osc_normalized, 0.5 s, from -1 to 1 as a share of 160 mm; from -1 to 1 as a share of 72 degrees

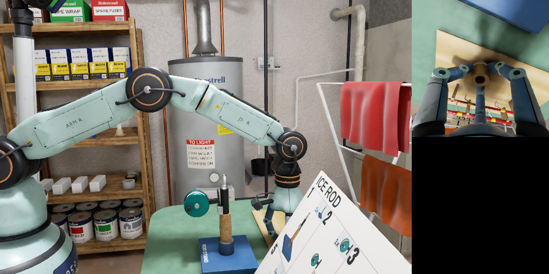R 642 -60 908, -1 0 -100, 22 98 0, 30, tips 0 -22 146, 19 11 146, -21 12 146. Base. Camera 374 -742 1319, 11 98 -19, 99 -11 -4

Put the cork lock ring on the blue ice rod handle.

[-0.025, -0.007, 0.386, 0.000, -0.001, 0.021, 0.78, 0.000, 0.000, 0.000, 0.000, 0.000, 0.000, 0.000, 0.000, 0.000, 0.000, 0.000, 0.000]
